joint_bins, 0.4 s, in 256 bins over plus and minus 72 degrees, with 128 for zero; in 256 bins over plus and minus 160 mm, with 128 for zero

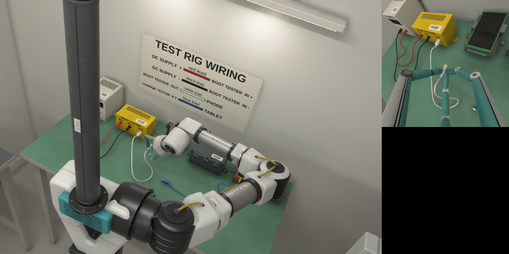R joints 83 36 -96 109 -121 48 4, 541 82 107, 41 49 -77, -5 -83 -55, 2, tips 0 -14 198, 5 1 200, -2 2 199. Torso joints 389. Base. Camera -427 -312 1233, 71 18 -68, 38 -91 16

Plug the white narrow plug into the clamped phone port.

122 131 124 120 124 101 134 23 128 128 128 128 128 128 128 128 128 128 128 128 128
